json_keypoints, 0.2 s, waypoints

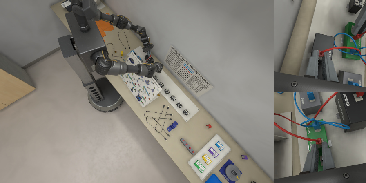R 554 -146 845, -15 57 -81, 97 25 0, 10. L 626 -22 879, 15 -57 -81, -97 -25 0, 10. Base. Camera 32 -768 2284, 19 27 -94, 91 -41 6
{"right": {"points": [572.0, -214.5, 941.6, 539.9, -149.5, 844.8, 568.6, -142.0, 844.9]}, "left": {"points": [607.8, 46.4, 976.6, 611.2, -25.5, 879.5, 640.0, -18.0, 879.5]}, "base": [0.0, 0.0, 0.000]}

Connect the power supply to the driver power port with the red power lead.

{"right": {"points": [572.2, -214.2, 937.6, 544.8, -148.3, 840.7, 564.1, -143.2, 840.7]}, "left": {"points": [607.7, 45.5, 972.5, 615.4, -25.1, 875.3, 634.8, -20.0, 875.3]}}
